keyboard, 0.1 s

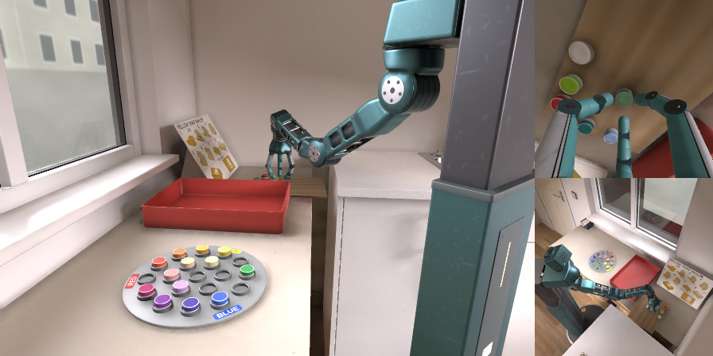R 50 370 1338, 0 100 0, -2 0 -100, 37, tips 0 -27 153, 24 14 153, -23 13 153. Base. Camera 1239, 0 27 96, 100 1 0

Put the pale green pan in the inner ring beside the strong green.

> f3 x1
